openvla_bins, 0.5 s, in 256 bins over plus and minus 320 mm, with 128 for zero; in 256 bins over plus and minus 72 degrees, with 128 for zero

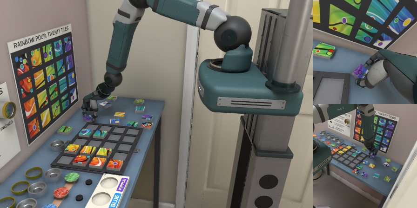R -304 59 1248, -14 95 28, -78 -28 56, 26, tips 16 19 124, 15 75 125, 6 44 67. Base. Camera 593, 2 -91 -41

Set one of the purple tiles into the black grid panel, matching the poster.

127 128 127 166 86 93 28 128 128 128 128 128 128 128 128 127 128 128 128
